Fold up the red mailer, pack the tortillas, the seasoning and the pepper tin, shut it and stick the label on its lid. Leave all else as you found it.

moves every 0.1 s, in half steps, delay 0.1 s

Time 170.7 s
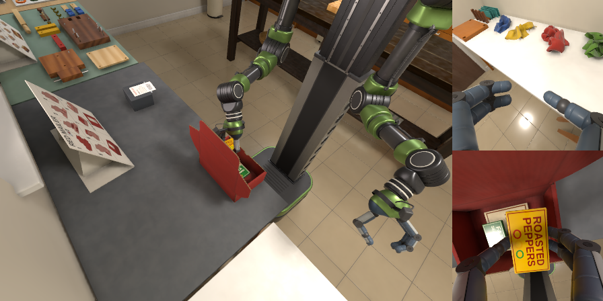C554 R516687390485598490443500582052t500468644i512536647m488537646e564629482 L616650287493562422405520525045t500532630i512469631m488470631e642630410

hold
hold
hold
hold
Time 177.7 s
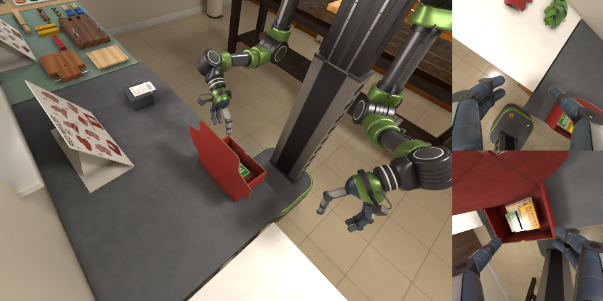C554 R509663402516593467460537584084t500449646i512550647m488549647e562629487 L584643305468591473408478533074t500545646i512454647m488454647e638628392

R456436519486514477500 L419500549538504516500
R451440515486514479500 L419502549538506516500
R451444511486514479500 L419504549540506516500
R448450507486516479500 L419504549538506518500
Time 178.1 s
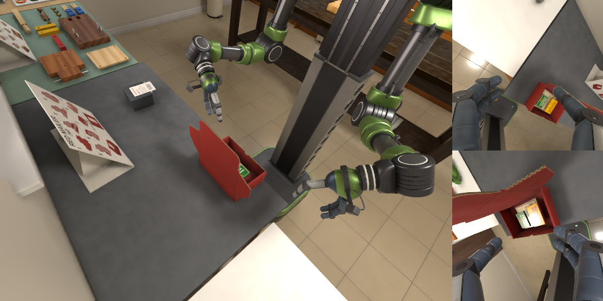C554 R502652405525587457473549583084t500449646i512550647m488549647e556628486 L569643314459591496412462528083t500551646i512450647m488450647e635627388

R448456505486516479500 L419504549538504516500
R446468500486516479500 L419506551538504516500
R447480493486514479500 L419506551538506516500
R450496487486514479500 L421508550538506518500
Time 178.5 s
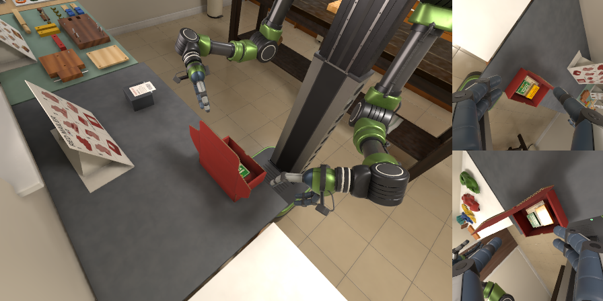C554 R492644405532579447489559580084t500449646i512550647m488549647e550627484 L554644323451585519417447520083t500551646i512450647m488450647e631626385

R454506481486516479500 L423510548538504518500
R461518476486516481500 L424512546540504516500
R467524473486516481500 L432512543538504514500
R480520480 L457508531525504511500
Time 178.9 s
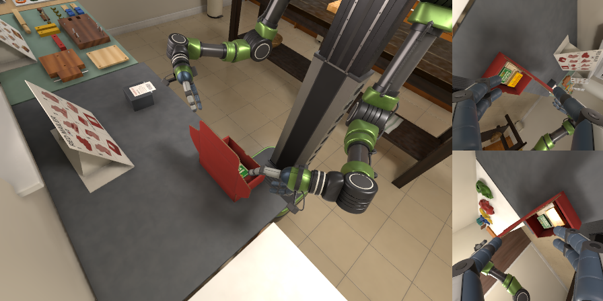C554 R483644402536569438504566575084t500449646i512550647m488549647e543625483 L539646332443572540424436508083t500551646i512450647m488450647e627625383

R491510491495506494500 L482502516
hold
hold
hold
